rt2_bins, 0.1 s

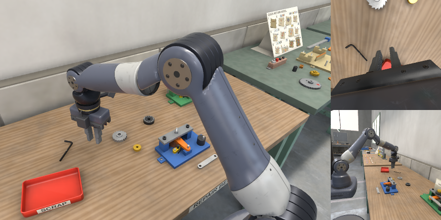R 585 191 99, -1 0 -100, -85 -53 1, 22. Base. Camera 14 365 641, 63 -51 -59, -60 -80 5

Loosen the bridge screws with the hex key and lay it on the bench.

0 139 143 128 128 127 133 204 128 128 128
